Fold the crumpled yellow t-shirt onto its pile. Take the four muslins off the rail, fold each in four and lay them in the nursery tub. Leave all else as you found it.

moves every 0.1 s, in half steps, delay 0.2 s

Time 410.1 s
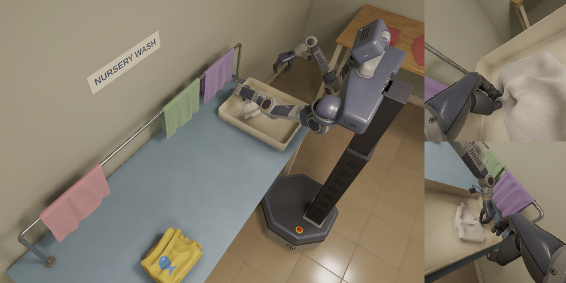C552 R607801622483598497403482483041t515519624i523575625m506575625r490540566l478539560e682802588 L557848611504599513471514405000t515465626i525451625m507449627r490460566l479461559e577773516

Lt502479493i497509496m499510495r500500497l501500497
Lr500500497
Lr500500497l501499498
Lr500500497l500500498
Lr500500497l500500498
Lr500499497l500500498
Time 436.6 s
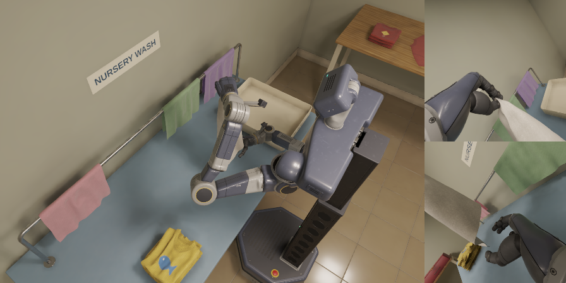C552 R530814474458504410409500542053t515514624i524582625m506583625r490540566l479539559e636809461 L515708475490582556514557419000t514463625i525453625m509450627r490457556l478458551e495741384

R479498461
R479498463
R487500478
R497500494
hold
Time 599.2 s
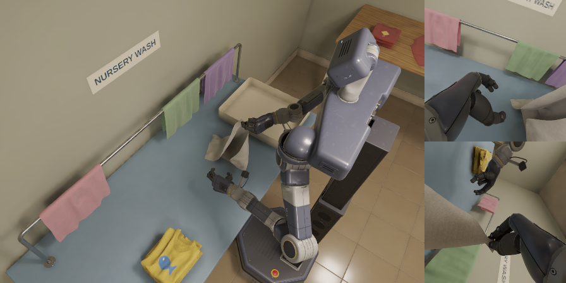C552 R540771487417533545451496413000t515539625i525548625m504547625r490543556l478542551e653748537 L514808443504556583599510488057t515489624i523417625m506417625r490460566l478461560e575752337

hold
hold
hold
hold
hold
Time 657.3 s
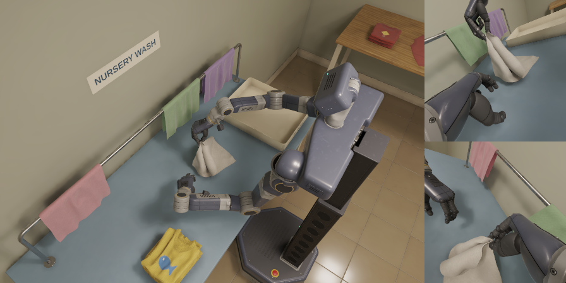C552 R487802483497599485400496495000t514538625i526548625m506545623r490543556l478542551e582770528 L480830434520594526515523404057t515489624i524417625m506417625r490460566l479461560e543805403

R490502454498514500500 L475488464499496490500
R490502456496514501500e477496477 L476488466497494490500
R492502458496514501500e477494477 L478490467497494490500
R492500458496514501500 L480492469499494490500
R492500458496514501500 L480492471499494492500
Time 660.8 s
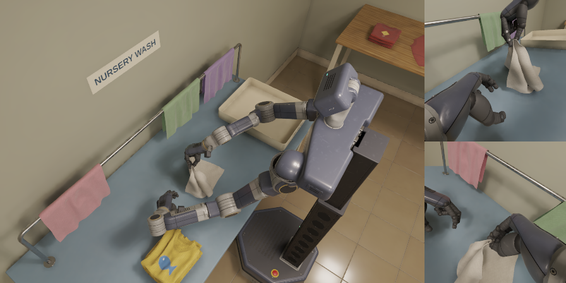C552 R479804450489596476405497531000t514539624i526548625m506545623r490543556l478542551e568770507 L464826411540587529533516407057t515489624i524417625m506417625r490460566l479461560e521793394

hold
hold
hold
hold
hold
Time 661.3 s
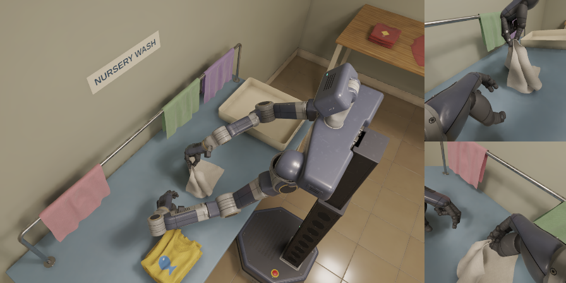C552 R479804450489596476405497531000t514539624i526548625m506545623r490543556l478542551e568770507 L464826411540587529533516407057t515489624i524417625m506417625r490460566l479461560e521793394

hold
hold
hold
hold
hold
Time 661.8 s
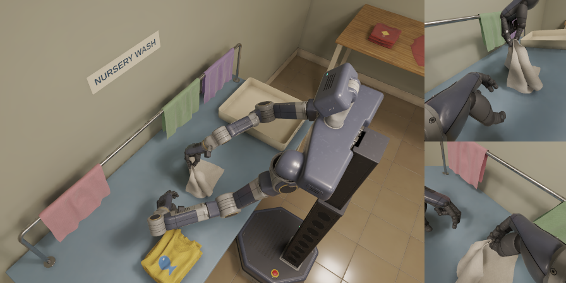C552 R479804450489596476405497531000t514539624i526548625m506545623r490543556l478542551e568770507 L464826411540587529533516407057t515489624i524417625m506417625r490460566l479461560e521793394

hold
hold
hold
hold
hold
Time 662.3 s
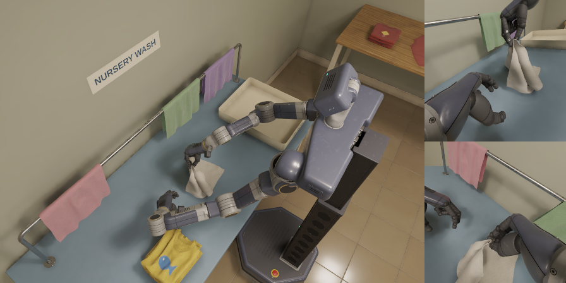C552 R479804450489596476405497531000t514539624i526548625m506545623r490543556l478542551e568770507 L464826411540587529533516407057t515489624i524417625m506417625r490460566l479461560e521793394

hold
hold
hold
hold
hold
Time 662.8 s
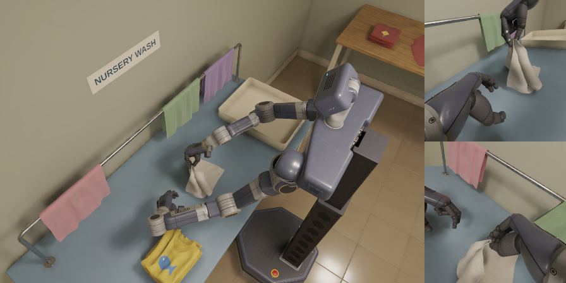C552 R479804450489596476405497531000t514539624i526548625m506545623r490543556l478542551e568770507 L464826411540587529533516407057t515489624i524417625m506417625r490460566l479461560e521793394

hold
hold
hold
hold
hold
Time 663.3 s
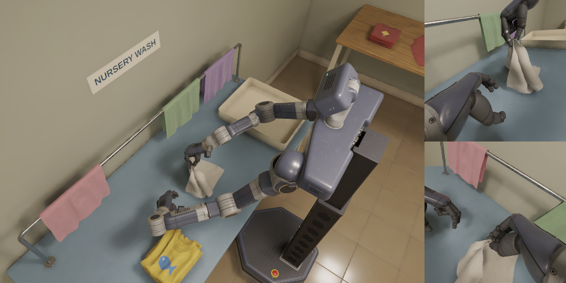C552 R479804450489596476405497531000t514539624i526548625m506545623r490543556l478542551e568770507 L464826411540587529533516407057t515489624i524417625m506417625r490460566l479461560e521793394

hold
hold
hold
hold
hold
hold
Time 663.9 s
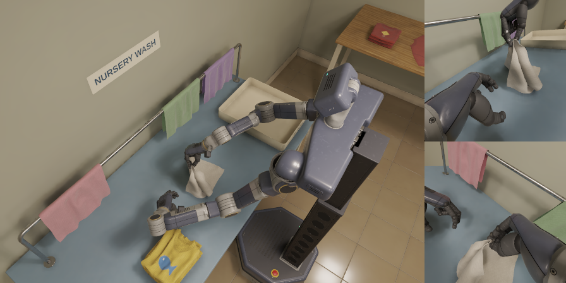C552 R479804450489596476405497531000t514539624i526548625m506545623r490543556l478542551e568770507 L464826411540587529533516407057t515489624i524417625m506417625r490460566l479461560e521793394

L531494492500506512500t500492500i500508500m500508500
L557492482500512526500t500487500i500512500m500512500
L567492483500514532500t500488500i500512500m500512500e571546482
L566494489502514531500t500490500i500512500m500512500e575542466
L566496493502514529500t500491500i500512500m500512500e574534476
R502500500 L563496497502514531500t500491500i500506500m500505500e570528490
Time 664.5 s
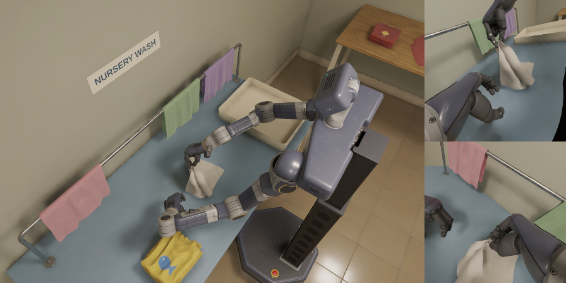C552 R479804450489596476405497531000t514539624i526548625m506545623r490543556l478542551e568770507 L474825408525593526522521405032t515477624i524430625m506430625r490460566l479461560e536803391

L558498504502514531500t500498500i500503500m500502500e567522499
L555498508502514529500t501497499i500504499m500503499r500500499l500500499
L553498513502516529500t500498500i500502500m500503500r499500500l501500500
L548500517502514531500t501497499i500502499m500502499r499500500
L543502522502514531500t501491498i499504499m500504498r500499498l500500498
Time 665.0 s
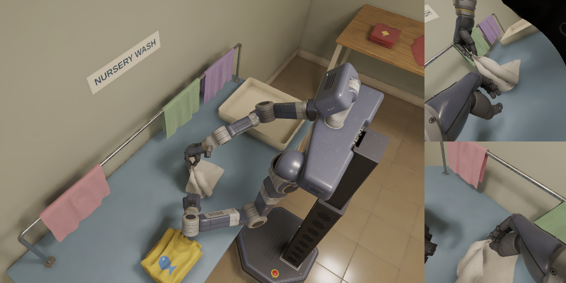C552 R479804450489596476405497531000t514539624i526548625m506545623r490543556l478542551e568770507 L489825409500597526502526403013t515468624i524440625m506439625r490460566l479461559e554809392

L541504528504514529500t500501500i500501500m500501500r501500500l500500501
L543506538504512529500t500496499i500502499m500502499r500500499l500500499
L546512545506512531500t499503502i501498501m500498502r500500501l500500501
L550516549506512531500t500498500i500501500m500501500
L551520554506512531500t501492498i499503499m500504499r500500498l500500498
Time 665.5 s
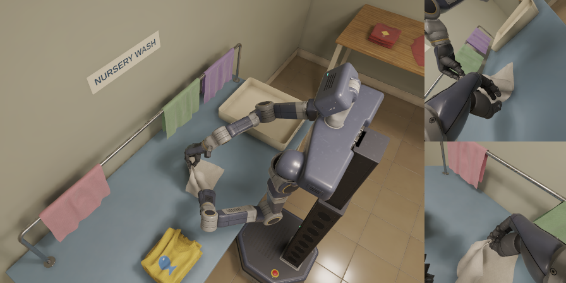C552 R479804450489596476405497531000t514539624i526548625m506545623r490543556l478542551e568770507 L500826417475592530482526405006t516464623i523443624m506443624r490460565l479461559e574810397

L549524551506512531500t500502500i500498500m500499500r500500501l501500500
L546524549506512531500
L542524544506512531500t499506502
L535524539506512529500l500500501
L524522534505510523500
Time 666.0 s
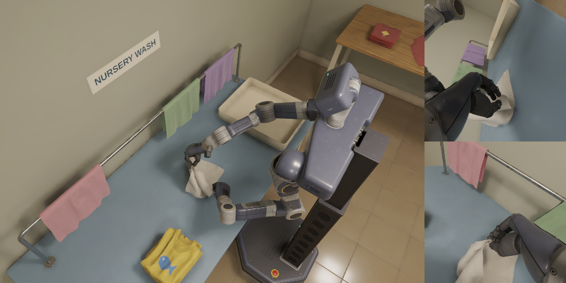C552 R479804450489596476405497531000t514539624i526548625m506545623r490543556l478542551e568770507 L512832432453579539464523410009t515465624i524441625m506441625r490460566l479461559e598804401

L512520530502506514500
L495520534501504506500
L480520540
L470520542e470516496
L468516540
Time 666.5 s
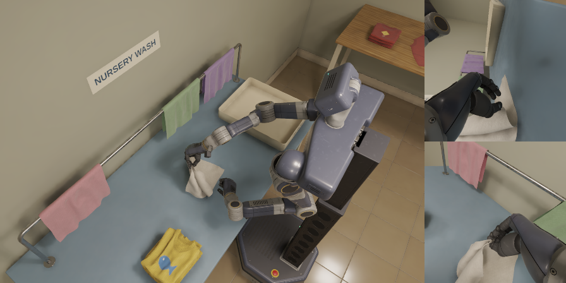C552 R479804450489596476405497531000t514539624i526548625m506545623r490543556l478542551e568770507 L514838442445571544454519413011t515466625i524440625m506441625r490460566l479461560e601803399

L473512533
L481508522
L487502504
L489498490
L483498475
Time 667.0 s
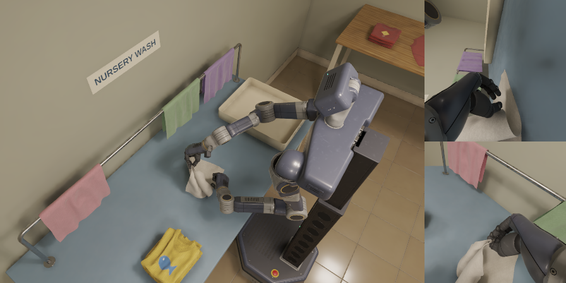C552 R479804450489596476405497531000t514539624i526548625m506545623r490543556l478542551e568770507 L506842450445571544454519413011t515466625i524440625m506441625r490460566l479461560e594806398

L475500464
L470498457
L468498453
L470500455
L471498460
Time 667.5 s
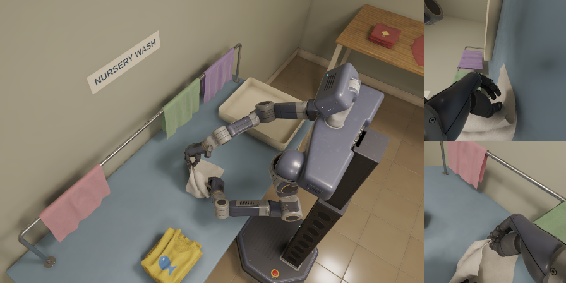C552 R479804450489596476405497531000t514539624i526548625m506545623r490543556l478542551e568770507 L499841442445571545454519413011t515466625i524440625m506441625r490460566l479461560e587808398

L471496462
L471496462
L470496466
L470496468
L472496472
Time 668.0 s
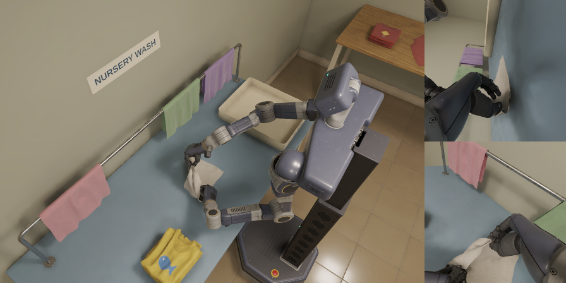C552 R479804450489596476405497531000t514539624i526548625m506545623r490543556l478542551e568770507 L491841430445571545454519413011t515466625i524440625m506441625r490460566l479461560e577810397

L471494478498498498500
L470492486497498492500
L467492493496498487500
L460494500496496485500
L454494508496496485500
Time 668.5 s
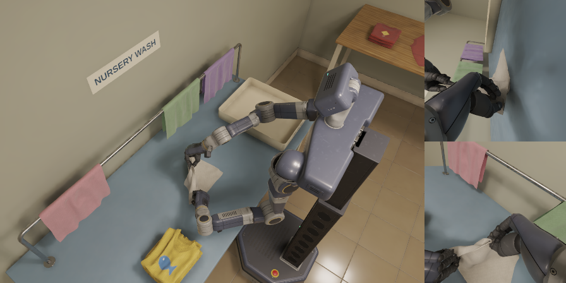C552 R479804450489596476405497531000t514539624i526548625m506545623r490543556l478542551e568770507 L482840424448573543456520412011t515466625i524440625m506441625r490460566l479461560e565810395

L452492513494498485500
L455492516496498487500
L474494511497498494500
hold
hold
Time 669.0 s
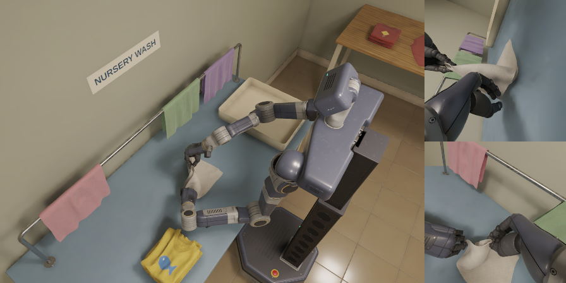C552 R478804450489596476405497531000t514539624i526548625m506545623r490543556l478542551e568770507 L469839426457582539461522411011t515466625i524440625m506441625r490460566l479461560e552808392

L504498501
hold
hold
hold
L502498500
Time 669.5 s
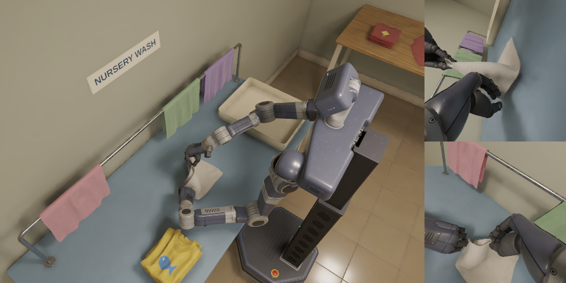C552 R479804450489596476405497531000t514539624i526548625m506545623r490543556l478542551e568770507 L469839427457582538461522410011t515466625i524440625m506441625r490460566l479461560e552808392

hold
hold
hold
hold
hold
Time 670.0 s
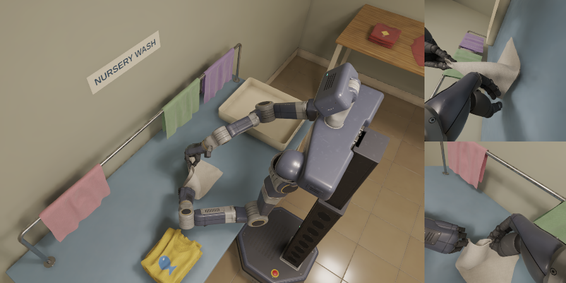C552 R479804450489596476405497531000t514539624i526548625m506545623r490543556l478542551e568770507 L469839427457582538461522410011t515466625i524440625m506441625r490460566l479461560e552808392

hold
hold
hold
hold
hold
hold
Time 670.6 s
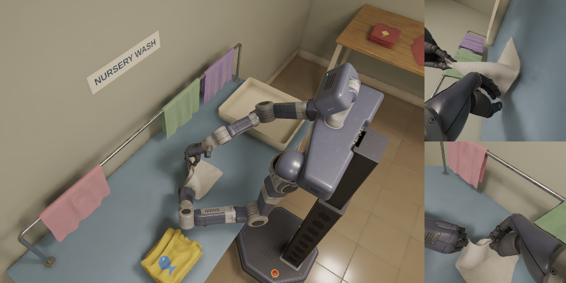C552 R479804450489596476405497531000t514539624i526548625m506545623r490543556l478542551e568770507 L469839427457582538461522410011t515466625i524440625m506441625r490460566l479461560e552808392

hold
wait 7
L492492487498494488500t500503500i500497500m500496500
L479486475493486475500t500512500i500488500m500488500
L478486473492484471500t500519500i500481500m500480500
L481488475494486471500t500522499i500479500m500479500
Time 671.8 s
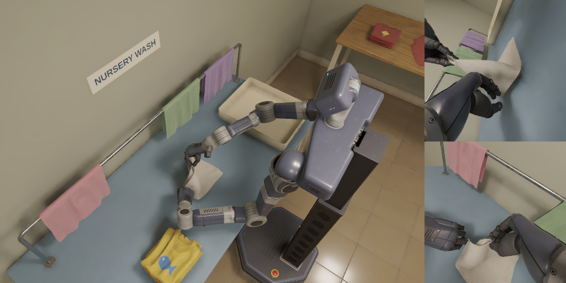C552 R479804450489596476405497531000t514539624i526548625m506545623r490543556l478542551e568770507 L467838424463586534468523408019t515470625i524436625m506436625r490460566l479461560e548807391

L486488484494486471500t500515499
L493488493494486469500t500508500i500493500
L496490497496488469500m500498500
L496492497498490469500
L494492499500488470500
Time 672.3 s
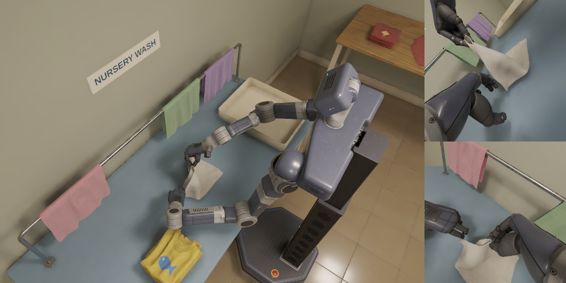C552 R479804450489596476405497531000t514539624i526548625m506545623r490543556l478542551e568770507 L464836419486596526487525404062t515492624i524415625m506415625r490460566l479461560e537803390

L494492501500488470500
L494492501498490469500
L494492499498490469500
L496494501500488470500
L496494501500488470500
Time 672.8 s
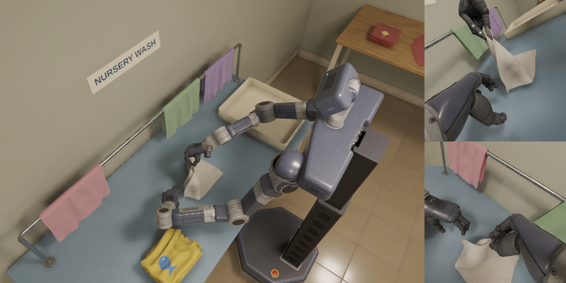C552 R479804450489596476405497531000t514539624i526548625m506545623r490543556l478542551e568770507 L462834419513596526505525403062t515492625i524415625m506415625r490460566l479461560e528798389

L494496501498490467500
L494496503498490469500
L495498503500488470500
L495498503500490472500
L498496502498494484500
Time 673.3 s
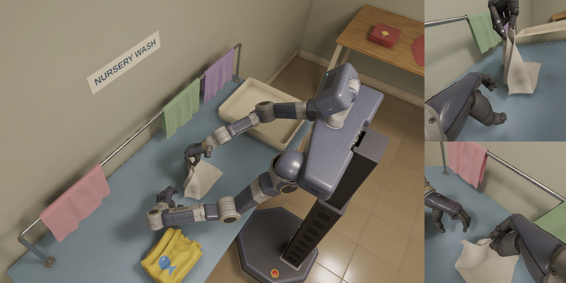C552 R479804450489596476405497531000t514539624i526548625m506545623r490543556l478542551e568770507 L461834420539588528523520405062t515492625i524415625m506415625r490460566l479461560e519791388

hold
hold
L504498501
hold
hold
hold
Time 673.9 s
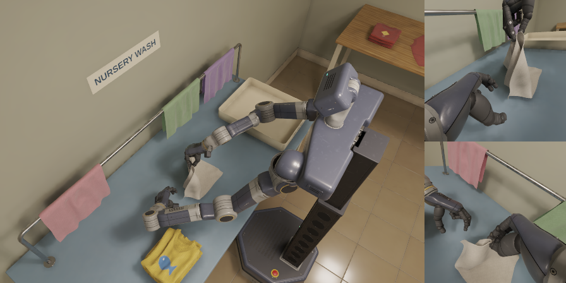C552 R479804450489596476405497531000t514539624i526548625m506545623r490543556l478542551e568770507 L460833420544585529527518405062t515492625i524415625m506415625r490460566l479461560e517789388

hold
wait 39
L504498515499504496500t500502500i500498500m500497500
L506500527499508494500t500510500i500489500m500489500
L508500529497508492500t500517499i500485500m500482500
L508500527497508492500
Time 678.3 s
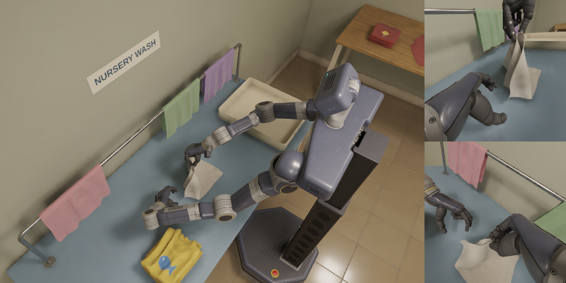C552 R479804450489596476405497531000t514539624i526548625m506545623r490543556l478542551e568770507 L461834423547584527525517405070t515495625i524411625m506410625r490460566l479461560e515788389

L511500526497508494500
L513500524497508494500i500496500
L515502522497508494500
L515504520497506495500
L518510517498504498500
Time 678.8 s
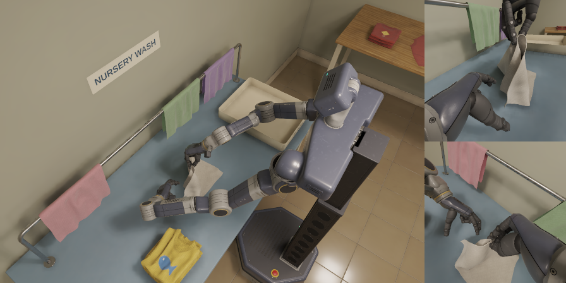C552 R479804450489596476405497531000t514539624i526548625m506545623r490543556l478542551e568770507 L463834429555581520518512402096t515510624i524396625m506396625r490460566l479461560e511784393

L522516515
L524520513
L525522510
L522520503
L520516499
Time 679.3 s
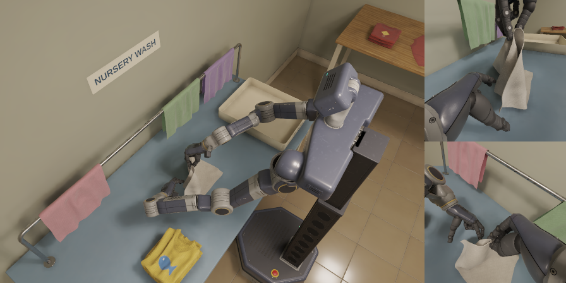C552 R479804450489596476405497531000t514539624i526548625m506545623r490543556l478542551e568770507 L468839433557580519516511402096t515510623i524396625m506396625r490460566l479461560e515788395

L523512495
L523508493
L517504496
hold
hold
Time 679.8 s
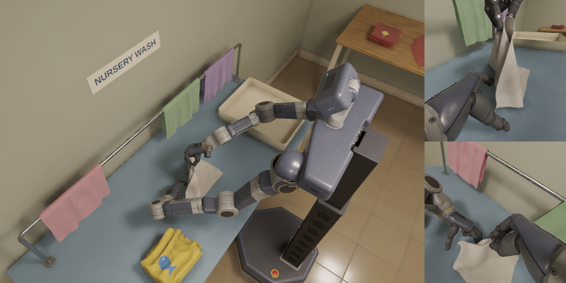C552 R479804450489596476405497531000t514539624i526548625m506545623r490543556l478542551e568770507 L473843432557580519517511402096t515510623i524396625m506396625r490460566l479461560e520793395

hold
hold
hold
hold
hold
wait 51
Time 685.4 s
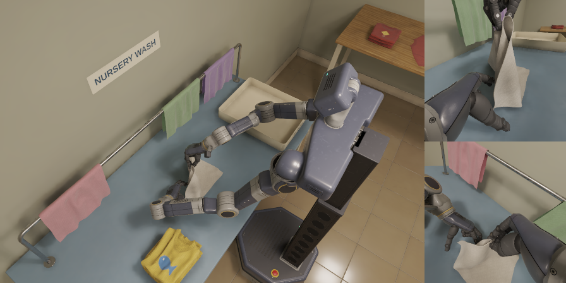C552 R479804450489596476405497531000t514539624i526548625m506545623r490543556l478542551e568770507 L473843432557580519516511402096t515510623i524396625m506396625r490460566l479461560e520793395

hold
hold
hold
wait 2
L508496513499508504500
L513496524501514506500e495496505
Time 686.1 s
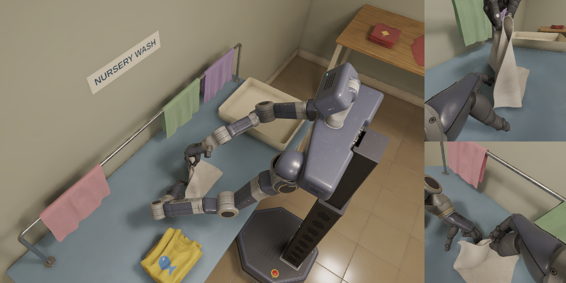C552 R479804450489596476405497531000t514539624i526548625m506545623r490543556l478542551e568770507 L473843432557580519516511402096t515510623i524396625m506396625r490460566l479461560e520793395

L513496522501518508500
L510496514499518508500
L510496503499518506500
L512498498501518506500
L515498492501518506500
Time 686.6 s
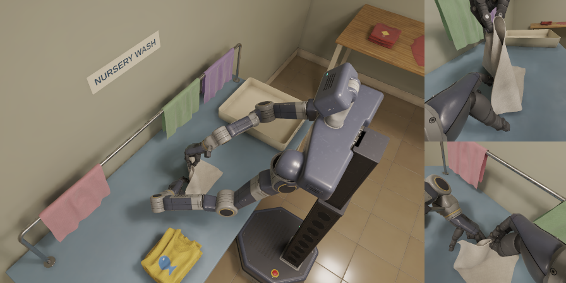C552 R479804450489596476405497531000t514539624i526548625m506545623r490543556l478542551e568770507 L475843436554584511501512401096t515510623i524396625m506396625r490460566l479461560e519791396

L516498490501516506500
L511498493501510504500
hold
hold
hold
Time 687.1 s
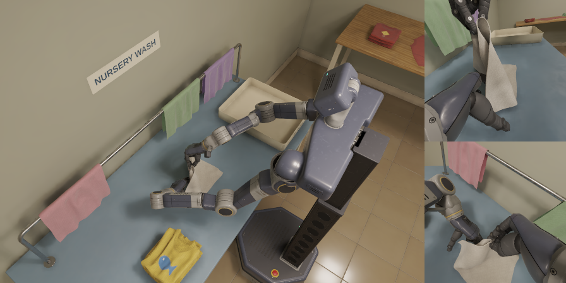C552 R479804450489596476405497531000t514539624i526548625m506545623r490543556l478542551e568770507 L478843434551586505488513402096t515510623i524396625m506396625r490460566l479461560e519792396

L504496501
hold
R504496501e496506499 Le498510500
Re494510499 Le498520500
Re492514501 Le500526500
